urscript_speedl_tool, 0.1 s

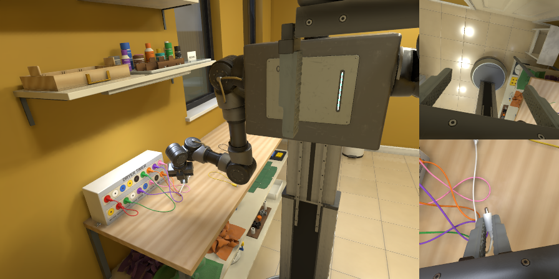R -175 606 995, 0 89 45, 100 1 -1, 11. L 121 75 181, 0 100 0, -85 0 52, 110. Base. Camera 717, -3 38 93, 100 8 0

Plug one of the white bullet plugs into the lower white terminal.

speedl(in_tool([-0.101, -0.163, -0.104, 0.61, -0.02, -1.21]), a=5) # right
rq_move(255) # right
speedl(in_tool([0.000, 0.000, 0.000, 0.00, 0.00, 0.00]), a=5) # left
rq_move(0) # left
set_base([0.000, 0.000, 0.00])
